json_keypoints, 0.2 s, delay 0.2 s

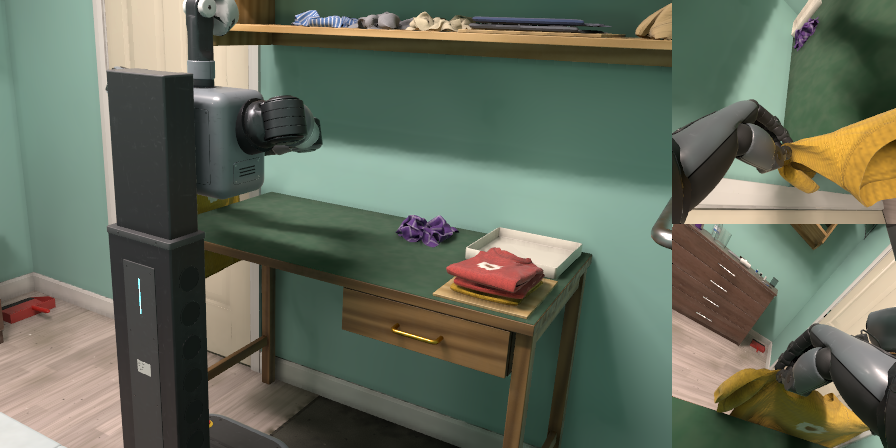R 378 416 133, 4 34 -94, 12 93 34, 0, tips 17 44 121, 24 57 125, 6 56 125, -13 50 121. L 634 420 133, 32 0 -95, -45 88 -15, 0, tips 17 -44 121, 24 -58 124, 6 -57 124, -13 -52 121. Base. Camera -1134 -1156 637, 80 52 -29, 55 -84 3
{"right": {"points": [372.9, 374.6, 245.3, 376.6, 406.3, 129.2, 379.0, 424.9, 136.1], "thumb": [16.6, 44.0, 121.4], "index": [24.3, 56.5, 124.9], "middle": [5.6, 56.0, 124.8], "ring": [-12.9, 50.3, 121.2]}, "left": {"points": [595.8, 419.3, 246.4, 629.1, 428.7, 131.1, 638.2, 411.1, 134.0], "thumb": [16.8, -44.0, 120.8], "index": [24.5, -57.9, 124.4], "middle": [5.6, -56.8, 124.0], "ring": [-13.0, -52.2, 121.0]}, "base": [0.0, 0.0, 0.000]}

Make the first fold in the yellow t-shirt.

{"right": {"points": [376.9, 348.9, 224.6, 380.0, 374.5, 107.0, 382.2, 393.5, 112.9], "thumb": [20.6, 67.5, 109.3], "index": [23.4, 39.2, 117.6], "middle": [5.6, 46.5, 120.4], "ring": [-13.0, 50.4, 121.1]}, "left": {"points": [602.8, 387.9, 224.8, 631.9, 397.4, 108.4, 640.6, 379.6, 110.8], "thumb": [20.5, -65.8, 109.9], "index": [23.6, -40.9, 117.2], "middle": [5.6, -48.4, 120.1], "ring": [-13.1, -52.2, 121.0]}, "base": [0.0, 0.2, 0.000]}
